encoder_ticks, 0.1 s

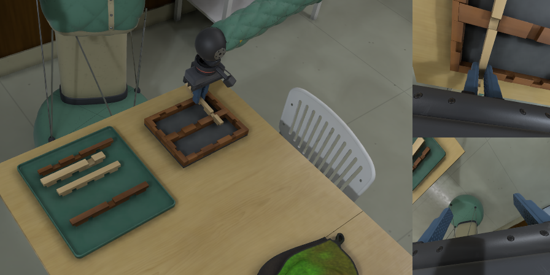R joints 123 69 -99 121 -69 103 -127, 590 -373 313, 0 0 -100, 0 -100 0, 110. L joints 115 63 -123 134 96 -75 93, 532 266 41, -7 -3 -100, 43 -90 0, 11. Torso joints 483. Camera 1646 -97 1120, -64 24 -73, 22 97 12
3445,2838,926,3420,1264,3220,599,110,3355,2760,654,3577,3135,1199,3101,11,483

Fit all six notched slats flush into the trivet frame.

3445,2838,926,3420,1264,3220,599,110,3361,2762,658,3576,3143,1193,3099,0,483
